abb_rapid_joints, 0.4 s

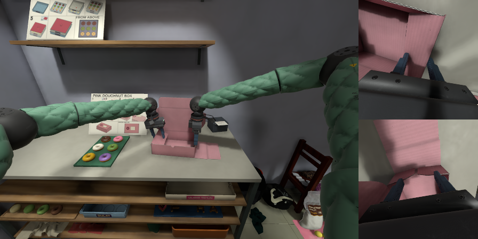R joints -46 127 35 111 109 -66 -19, 716 -383 78, 0 1 -100, -87 49 0, 79. L joints 98 7 -102 73 110 -75 33, 845 -197 62, -9 -17 -98, 49 85 -20, 48. Torso joints 544. Base. Camera 147 -40 507, 84 -35 -42, -39 -92 0
T_ROB_R: MoveAbsJ [-45.5,127.3,34.7,110.8,109.1,-65.8,-19.1], vmax, fine, tool0;
T_ROB_R: g_MoveTo 78.6;
T_ROB_L: MoveAbsJ [98.4,7.1,-101.9,72.8,110.5,-75.3,32.6], vmax, fine, tool0;
T_ROB_L: g_MoveTo 48.5;
Set_torso [544.3];
Set_base [0.0,0.0,0.0];

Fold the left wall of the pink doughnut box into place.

T_ROB_R: MoveAbsJ [-46.0,127.5,34.4,110.8,108.3,-65.1,-18.8], vmax, fine, tool0;
T_ROB_R: g_MoveTo 78.8;
T_ROB_L: MoveAbsJ [103.6,9.9,-110.4,88.0,85.8,-57.6,52.2], vmax, fine, tool0;
T_ROB_L: g_MoveTo 48.4;
Set_torso [546.6];
Set_base [0.2,-0.1,0.0];
